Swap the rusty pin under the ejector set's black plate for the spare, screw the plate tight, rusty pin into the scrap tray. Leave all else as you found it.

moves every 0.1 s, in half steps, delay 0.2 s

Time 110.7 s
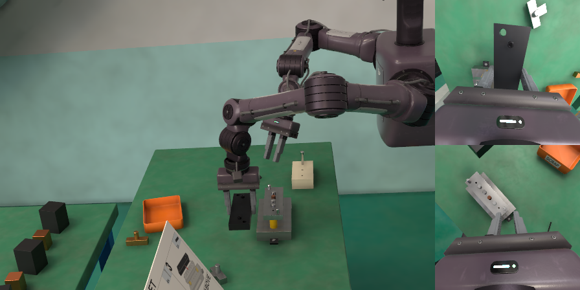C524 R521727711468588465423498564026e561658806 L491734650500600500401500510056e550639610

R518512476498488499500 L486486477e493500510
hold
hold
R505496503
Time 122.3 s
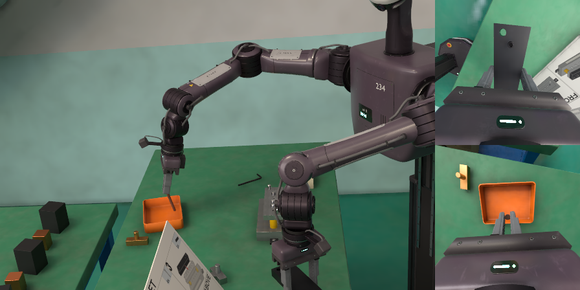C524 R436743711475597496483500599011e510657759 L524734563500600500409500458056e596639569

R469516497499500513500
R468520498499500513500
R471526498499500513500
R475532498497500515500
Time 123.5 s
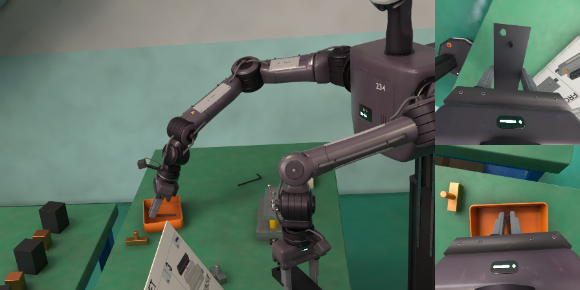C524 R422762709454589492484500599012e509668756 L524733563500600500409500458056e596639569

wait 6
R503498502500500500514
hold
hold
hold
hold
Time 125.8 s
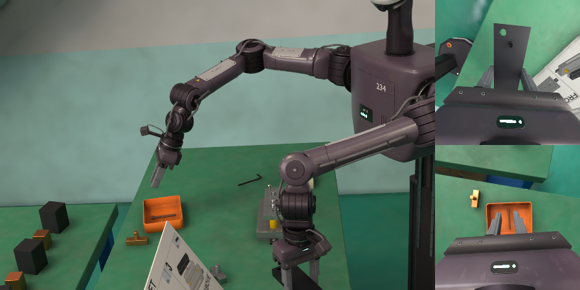C524 R427735710454588492484500599026e513656766 L525733563500600500409500458056e596640569

hold
hold
hold
hold
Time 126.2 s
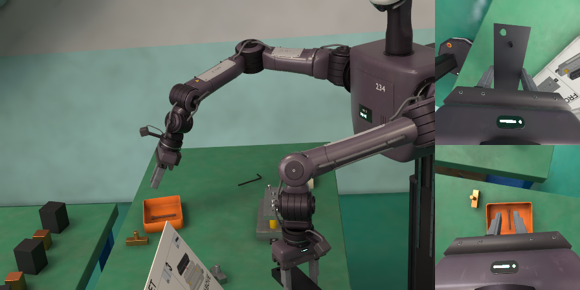C524 R427735709454588492484500599026e513656766 L524734563500600500409500458056e596640569

hold
B500500498
B498501492
B496503481
B494506470
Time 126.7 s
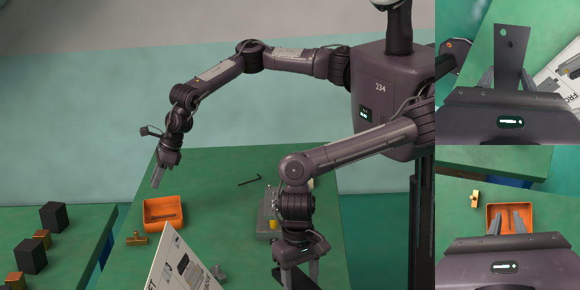C524 R427735710454588492484500599026e513656766 L524734563500600500409500458056e596640569

B493507460
B491508451
B489510442
B488512436
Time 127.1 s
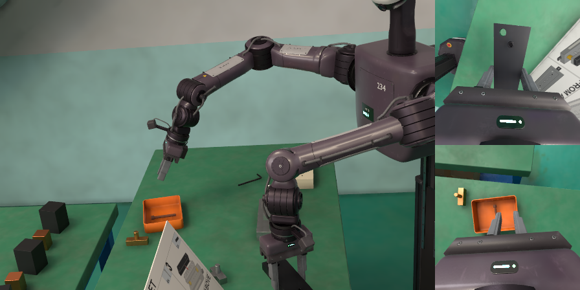C524 R433735725453588497493500600026e523656774 L516733570500600500406500466056e589639570

B487512430
B487513427
B486513425
B486513424
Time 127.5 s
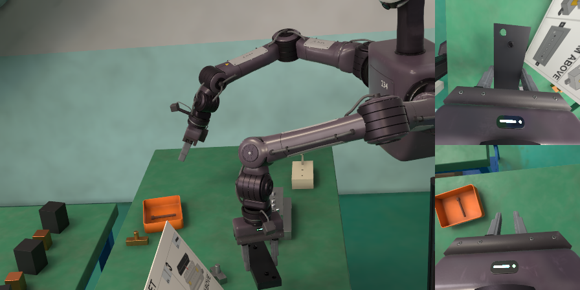C524 R450735759454588506512500599026e548656789 L501734591500600500401500485056e572639576

B487513425
B487513428
B487512432
B489511438
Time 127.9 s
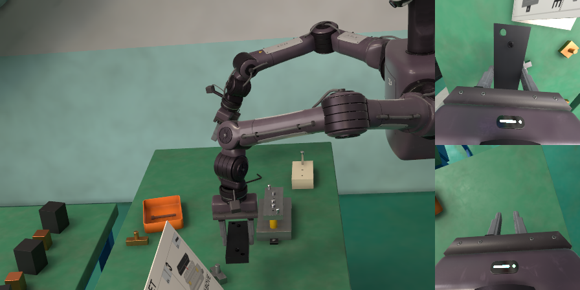C524 R482735798457588518538500593026e589656802 L488733622500600500401500511056e551639591

B490510445
B491508454
B493506464
B496504474
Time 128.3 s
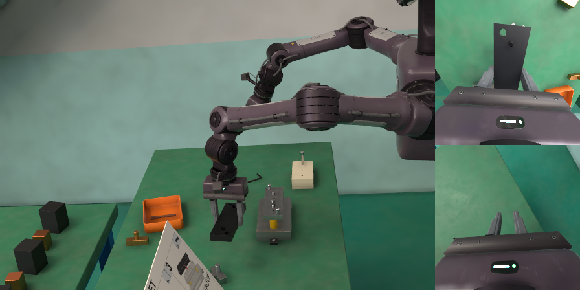C524 R508735817460588524553500585026e609656804 L484733643500600500404500528056e542640600

B497502485
hold
hold
hold
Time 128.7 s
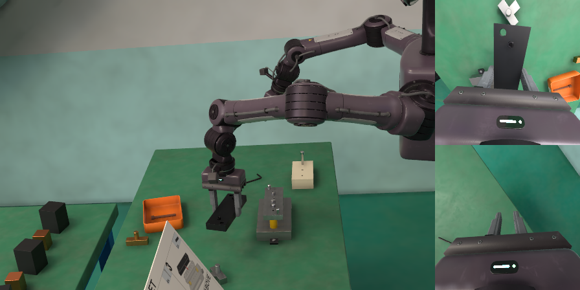C524 R522735826462588528560500580026e622656803 L484734654500600500407500536056e538640607

hold
hold
R518496476500496500500
R530496450500492500500
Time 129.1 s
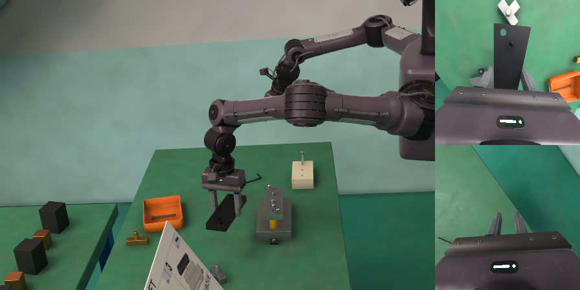C524 R522735826462588528560500580026e622656803 L484734654500600500407500536056e538640606

R538494430500490500500
R547494416500490500500
R552494409500488500500
R550496408500488500500
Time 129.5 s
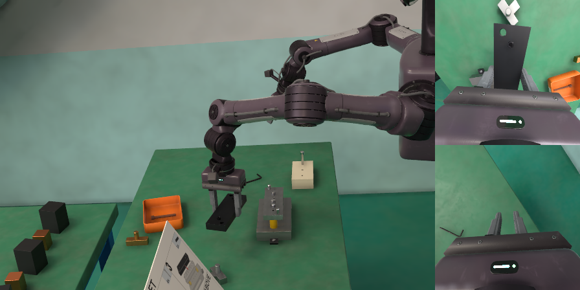C524 R527734816461588526556500583026e628656805 L484734654500600500407500536056e538640606

R549496410500488500500
R550498411498486499500
R549496410498486499500e507492500
R549496410500488500500
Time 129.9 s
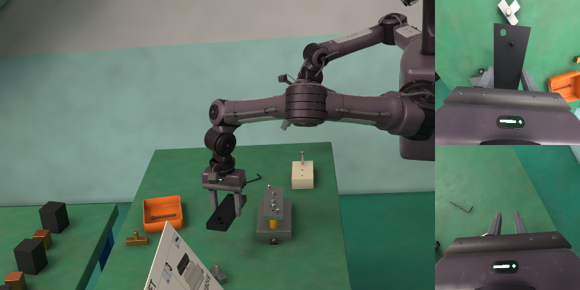C524 R538733796459588523548499588026e635657807 L484733654500600500407500536056e538640606

R549494410500488500500
R549496413500488500500
R543496426500488500500
R533496445498492499500
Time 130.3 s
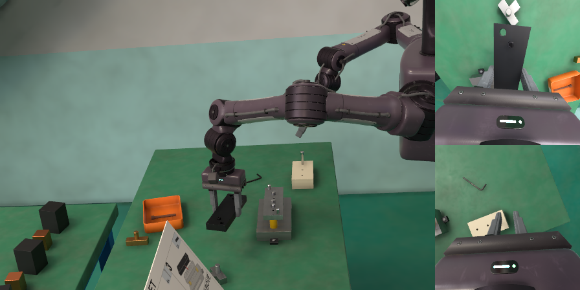C524 R550733773456588518538500593026e636656807 L484733654500600500407500536056e538640606

R520498470498496499500
hold
hold
hold
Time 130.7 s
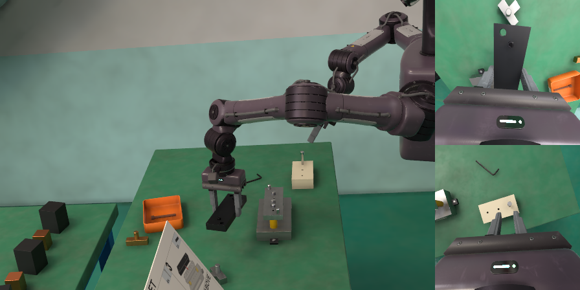C524 R555732763456588516533500594026e635655806 L484734654500600500407500536056e538640606

hold
hold
R488518511
R473538520
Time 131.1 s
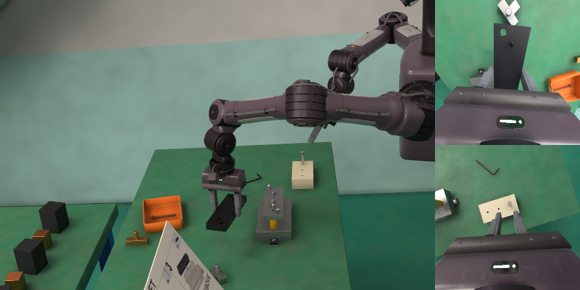C524 R555732763456588515533500594026e635655806 L484734654500600500407500536056e538640606

R475540520
R481532514
R487522508
R494518506
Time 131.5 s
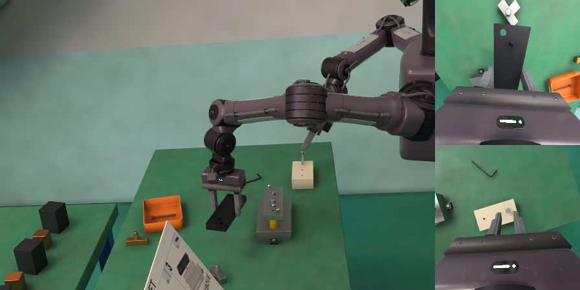C524 R549741767456588515533500594026e632659806 L484734654500600500407500536056e538640606

R496518502
R496516502
R498508503
R502502501
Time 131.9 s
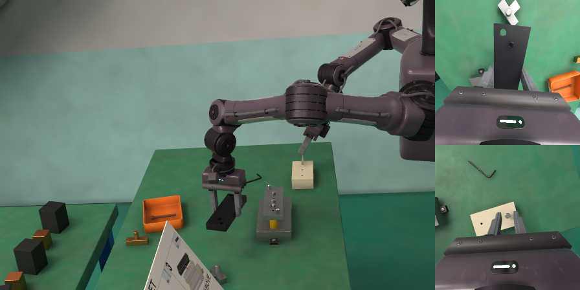C524 R547745768456588515533500594026e631660806 L484733654500600500407500536056e538640606

hold
hold
R503498499500500500474
hold
hold
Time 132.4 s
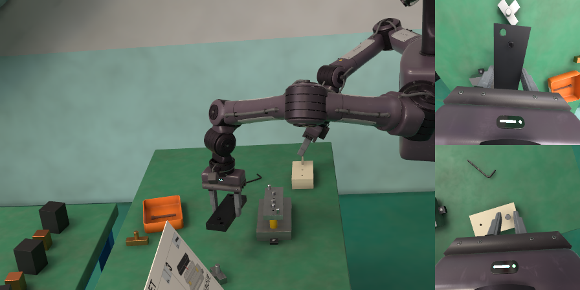C524 R547746768456588515533500594026e630660806 L484734654500600500407500536056e538640606

hold
hold
hold
hold
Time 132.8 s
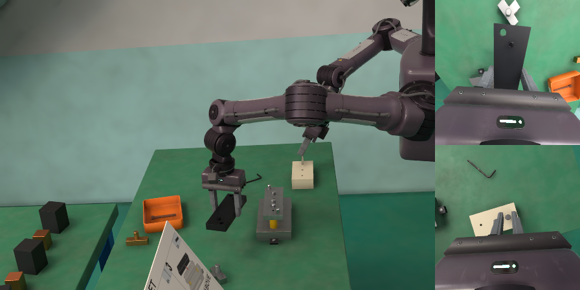C524 R546746768456588515533500595012e630660806 L484734654500600500407500536056e538640606

hold
R504490500e494490498
R504482500
R503474499
R504468500
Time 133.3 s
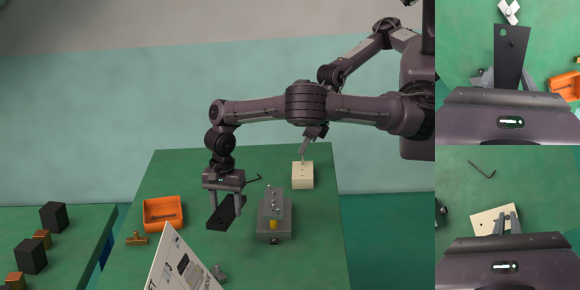C524 R547744768456588515533500594012e630660806 L484733654500600500407500536056e538640606

R504458500
R503452499
R503446499
R504440500
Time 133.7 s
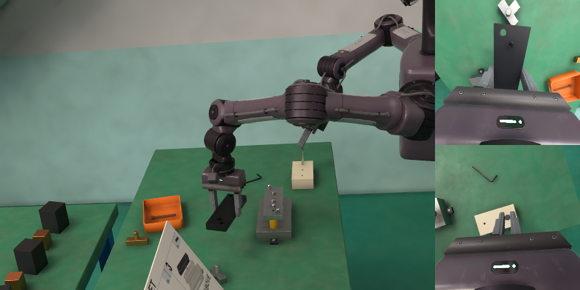C524 R547737768456588515533500595012e631657806 L484734654500600500407500536056e538640606

R504438500
R503440499
R499444490500494500500
R494454477501488498500e483474494
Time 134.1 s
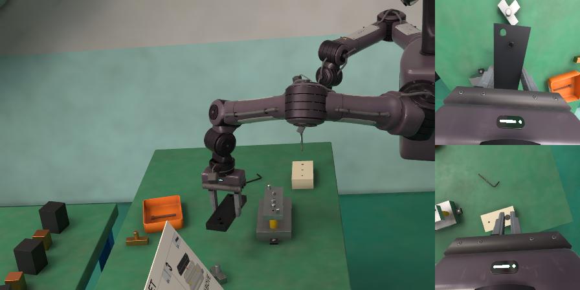C524 R547722768456588515533500595012e632652806 L484734654500600500407500536056e538640606

R487476458500480496500
R479494441500470493500
R474502433500466493500
R476502434500466496500
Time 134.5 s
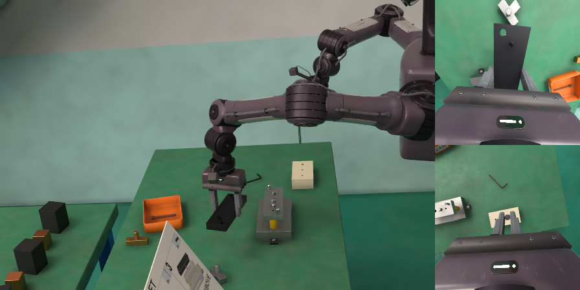C524 R544716761457590510521499598012e629648804 L484733654500600500407500536056e538640606

R477500433499466497500
R480500432498466496500
R479500434498466496500e453492477
R476500434498464499500
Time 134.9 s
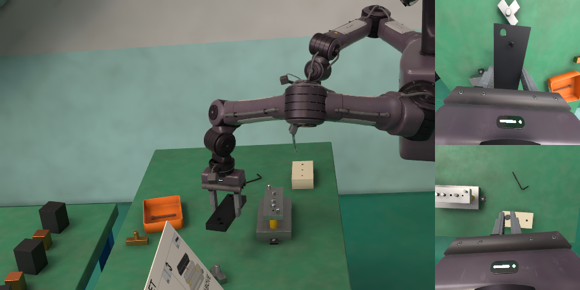C524 R537717746459591499494498600012e618647800 L484734654500600500407500536056e538640606

R476500434498464499500
R479502434498466499500
R479500434497466501500
R479500434496466502500
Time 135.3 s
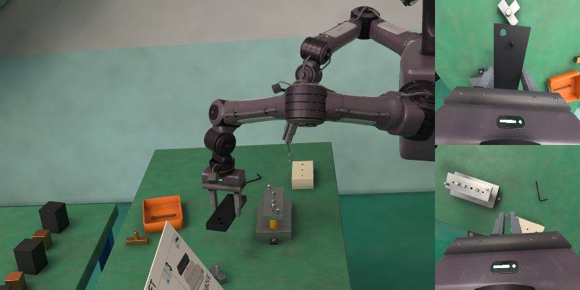C524 R531718731463592487467500594012e608646795 L484734654500600500407500536056e538640606

R479500434496466502500
R479498436498466503500
R478498435497466505500e462498463
R479500434496466507500
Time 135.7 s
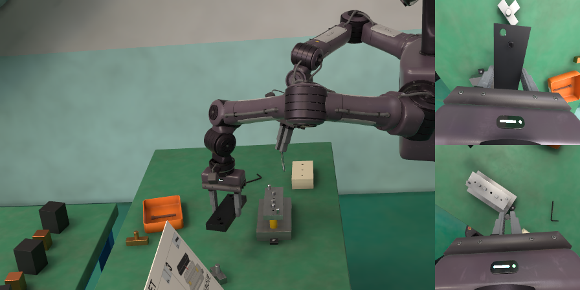C524 R526718715468592476443501582012e598646788 L484734654500600500407500536056e538640606

R480500435496466507500
R481498438494468506500
R482498448495472504500
R487498461497478505500
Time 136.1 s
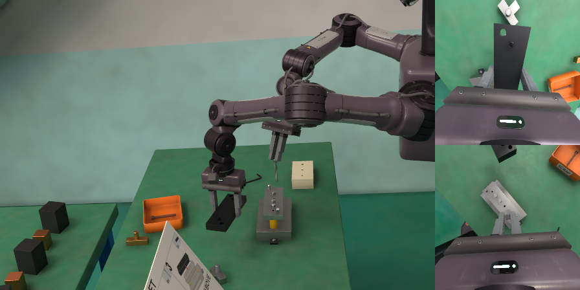C524 R520719700472590466424500565012e591646780 L484734654500600500407500536056e538640606

R497498479498488503500
hold
hold
hold
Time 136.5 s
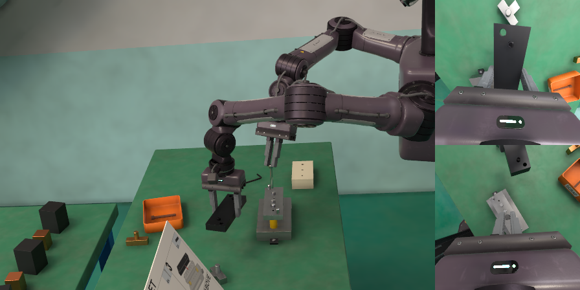C524 R517719693475588460416500553012e586647775 L484734654500600500407500536056e538640606

hold
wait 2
R506498502
hold
R505498503
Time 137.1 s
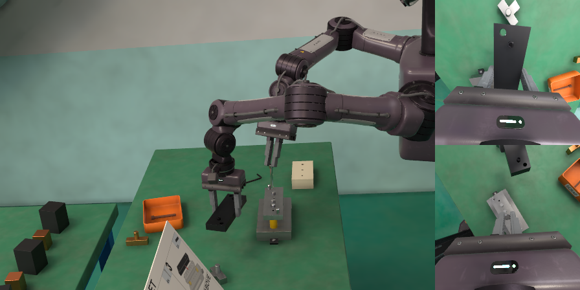C524 R517719693475588460416500554012e586647775 L484734654500600500407500536056e538640606

hold
hold
R504512500
R504526500
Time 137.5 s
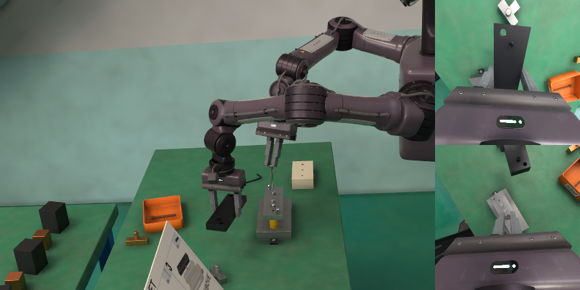C524 R517719693475588460416500554012e586647775 L484734654500600500407500536056e538640606

R506532502502500501500
R505528503
R504520500
R504514500
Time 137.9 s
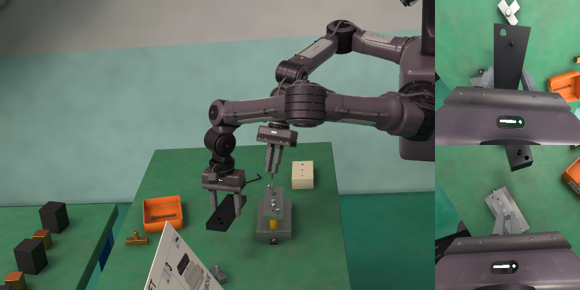C524 R517725693475589461416500554012e586650775 L484734654500600500407500536056e538640606

R505510503
R505506503
hold
hold
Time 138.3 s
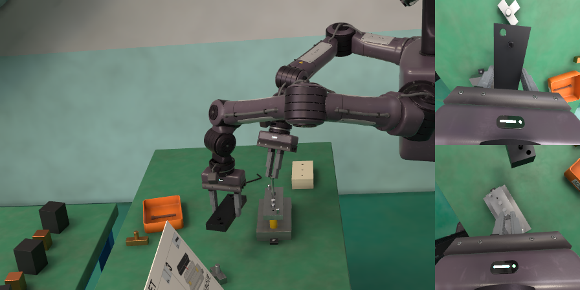C524 R517729693475588461416500554012e585652775 L484734654500600500407500536056e538640606

hold
hold
hold
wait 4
R503510502
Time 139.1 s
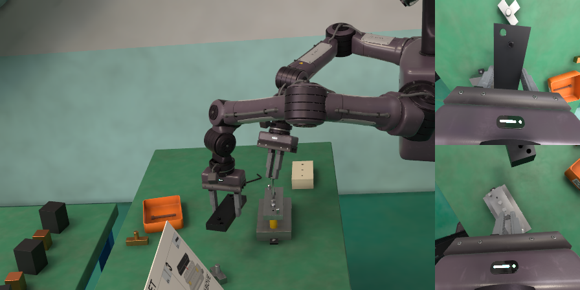C524 R517729693475588461416500554012e585652775 L484734654500600500407500536056e538640606

R503524502
R503530502
R505528503
R505528503
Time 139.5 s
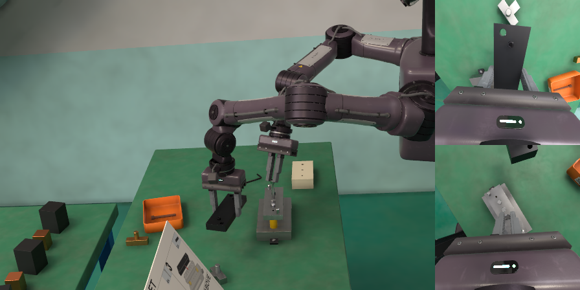C524 R517733693475588461416500554012e585654775 L484734654500600500407500536056e538640606

R506530502
R506528502
R503526502
R503522502
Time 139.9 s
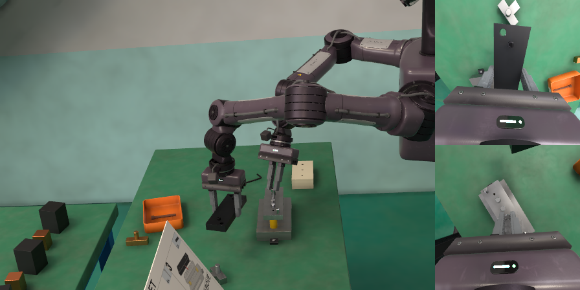C524 R517740693475588461416500554012e584657774 L484734654500600500407500536056e538640606

R506516502
R506508502
hold
hold
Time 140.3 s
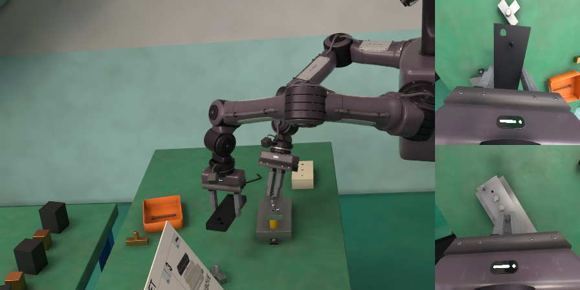C524 R517745693475588461416500554012e584660774 L484734654500600500407500536056e538640606

hold
R503496502500500500514
hold
hold
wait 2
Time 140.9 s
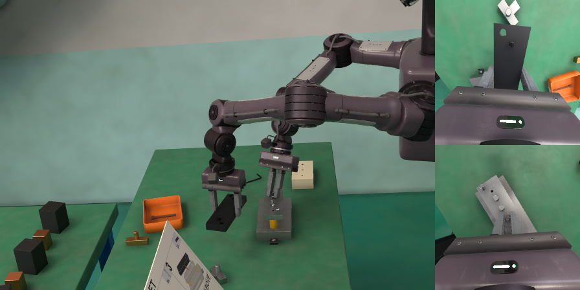C524 R517745693475588461416500554020e584661774 L484734654500600500407500536056e538640606

hold
R508488505
R515470514
R521456526
R525448535
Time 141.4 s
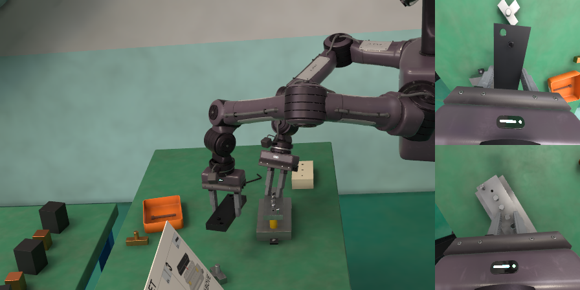C524 R517744694475589461416500554026e584660774 L484734654500600500407500536056e538640606

R530444541
R535440549e537466536
R529454540
R516478520
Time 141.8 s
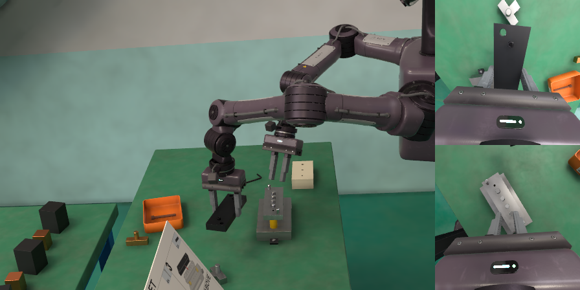C524 R522733701474588461416499554026e590654782 L484734654500600500407500536056e538640606

hold
R503498499
hold
hold
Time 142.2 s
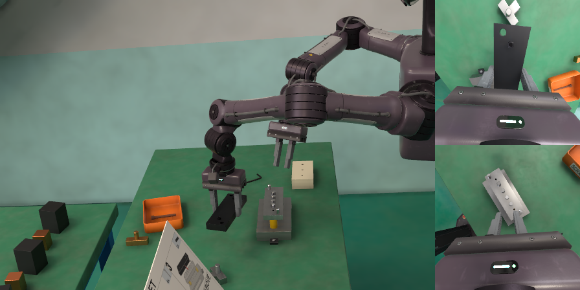C524 R525727706475588461416500554026e595651786 L484733654500600500407500536056e538639606

hold
hold
hold
hold
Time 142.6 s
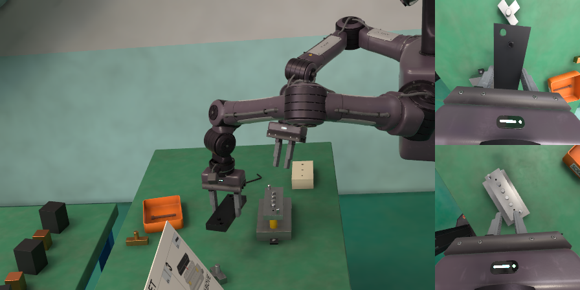C524 R525727706475589461416500554026e595651786 L484734654500600500407500536056e538639606

R500498526502510501500 L524478511500498500500
R497500556504520505500 L544466524500494500500
R497498582506526506500 L561458537500490500500
R496500598507532507500 L573456542500490500500
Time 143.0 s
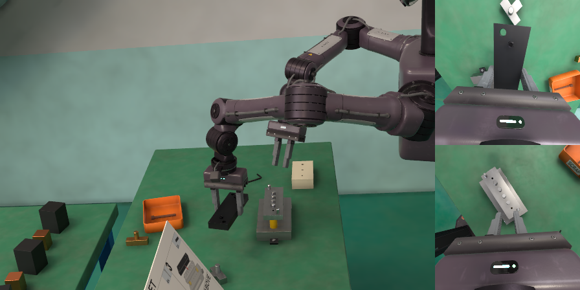C524 R524727710472589463419499558026e596651787 L486732655500600500406500535056e538639606

R493500603509536508500 L576464545500490500500
R491500602509536508500 L574472541500490500500
R490500601507534507500e535502523 L572482540500490500500
R491502602507534507500e533500519 L574490541500488500500
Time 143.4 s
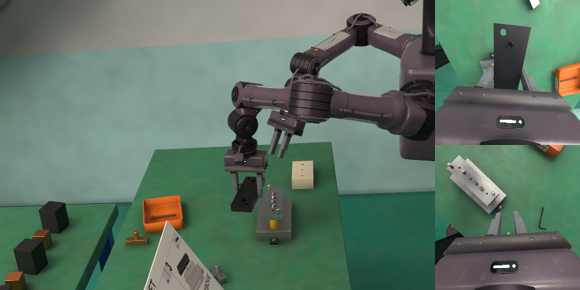C524 R522728734458588479439489578026e607651796 L504725666499600500403499526056e540636603

R493502603509536508500e532498516 L577498543500488500500
R496500602509536508500 L575506542500490500500e496490528
R494498601509534508500 L574512543501490498500e496482540
R494498601509534508500 L572518540501490498500e492494542
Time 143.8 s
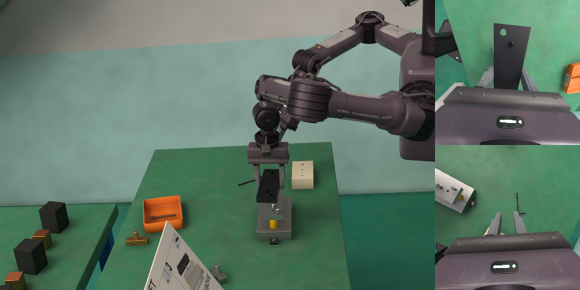C524 R520729754451587494459483590026e614651799 L517726674499600500402499517056e540636605

R496500602507536507500 L562520533500492500500e489508536
R495500599507534507500 L547516526500494500500e490510534
R497500582507528507500 L527506513e494506520
R499498561506522506500 Le498502506
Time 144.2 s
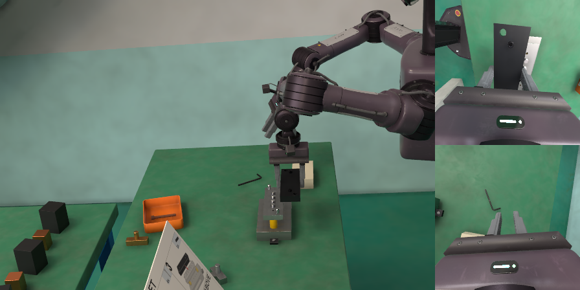C524 R518729777447584513486476596026e619652802 L531732682499600500401499510056e538635612

R501496532503512502500
R501496506502504501500
hold
hold
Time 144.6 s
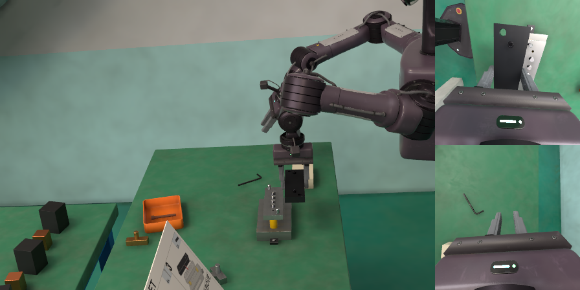C524 R517729789447581523500473596026e621652802 L533733683500600500400500510056e537636614

hold
R503498499
L496492502
L483494508
L469496515
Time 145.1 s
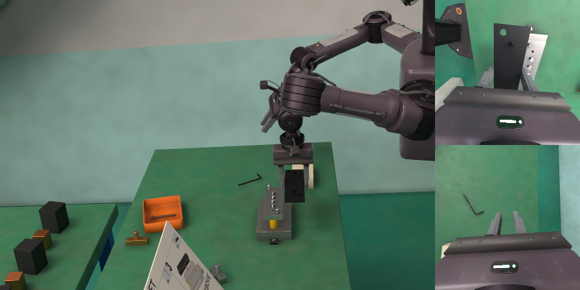C524 R517729789446581523500472596026e621652802 L533733683500600500400500510056e537636614

L458496521e497500531
L455498521e497500534
L458498521e495504533
L466500516e495508530
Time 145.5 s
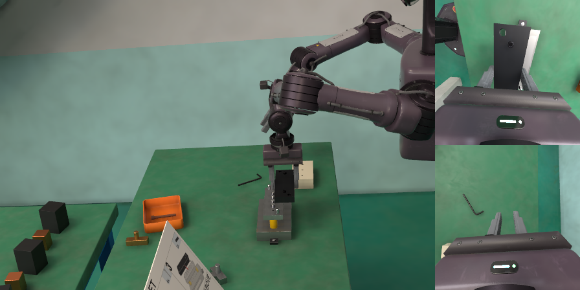C524 R517729789447581523500472596026e621652802 L525735687500600500400500510056e536637618

L476504511e496508524
L490510505e497510519
L497510501e496512514
L501510498e496510509
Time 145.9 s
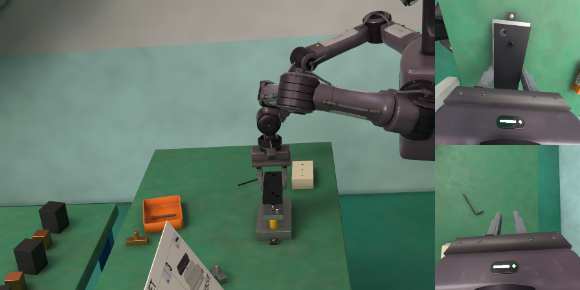C524 R517729789446581523500472596026e621652802 L518738691500600500400500510056e535639624

L504508498e498508511
L504506498e498508511
L504504498e498506511
L502504497e498508511
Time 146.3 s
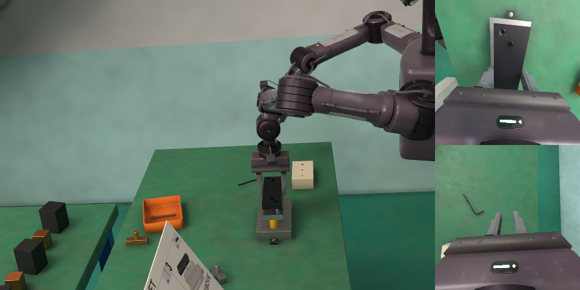C524 R517729789446581523500472596026e621652802 L517742691500600500400500510056e535641625

L501508498e498510511
L501510498e498508511
L501500498e499504509
L501494498e500502504
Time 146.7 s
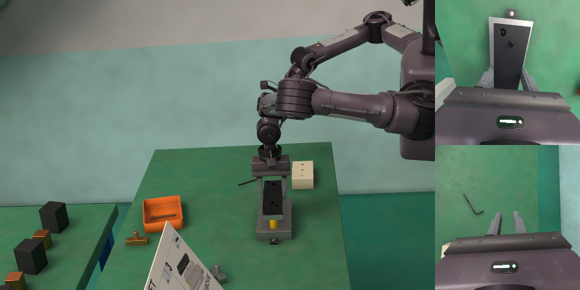C524 R517729789446581523500472596026e621652802 L518745691500600500400500510056e534643626

Le500502507
L501492498
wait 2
L501500498500500500519
hold
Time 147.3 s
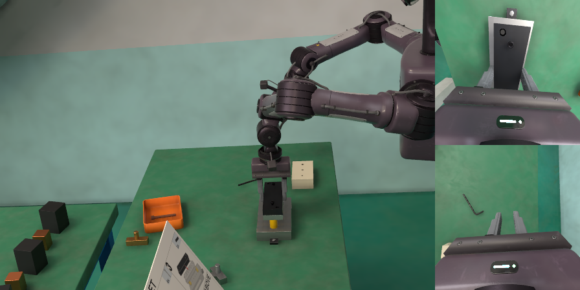C524 R517729789446581523500472596026e621652802 L518746691500600500400500510056e534643626

hold
hold
hold
hold
